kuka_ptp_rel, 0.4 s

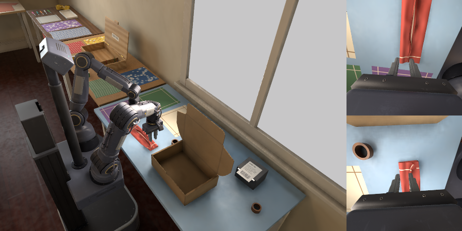R joints -7 15 13 114 -25 62 121, 371 -150 54, -1 0 -100, -100 -5 1, 23. L joints -29 24 8 108 -22 62 -39, 362 36 54, -1 0 -100, -100 -4 1, 28. Torso joints 344. Base. Camera -163 -1043 1070, 47 62 -63, 81 -58 3

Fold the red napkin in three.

R: PTP_REL {A1 0.15, A2 2.50, A3 -0.51, A4 -0.82, A5 -0.52, A6 -0.53, A7 0.14}
R: GRIP(9.4)
L: PTP_REL {A1 0.70, A2 1.92, A3 -0.41, A4 -0.39, A5 -0.25, A6 -1.09, A7 -0.44}
L: GRIP(15.8)
